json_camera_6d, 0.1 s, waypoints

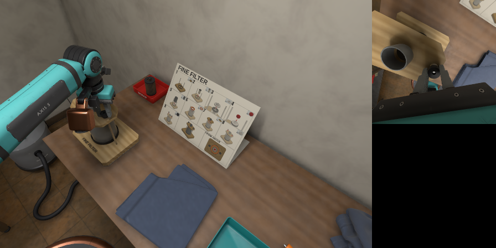R -305 -40 810, -1 64 76, 100 5 -2, 27. Base. Camera 1654, 1 -65 -76
{"arm": {"position": [-0.305, -0.040, 0.810], "rotation": [0.051, -0.764, 0.644, 0.999, 0.046, -0.025], "gripper": 0.027}, "base": [0.000, 0.000, 0.000]}

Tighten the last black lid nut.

{"arm": {"position": [-0.304, -0.040, 0.811], "rotation": [-0.051, -0.764, 0.643, 0.999, -0.030, 0.044], "gripper": 0.000}, "base": [0.000, 0.000, -0.001]}
